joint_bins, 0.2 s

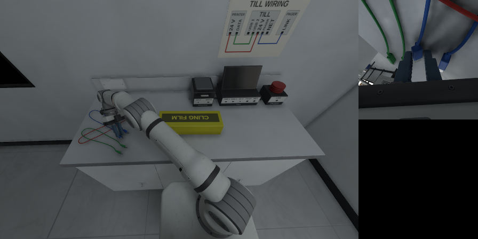R joints -46 71 44 16 101 156, 445 488 813, -58 -21 -78, 78 -43 -46, 19. Torso joints 440. Base. Head -1 50. Camera 0 148 1467, 64 -2 -77, -3 -100 0

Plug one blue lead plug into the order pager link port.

125 126 131 123 124 131 42 128 128 128 128 128 128
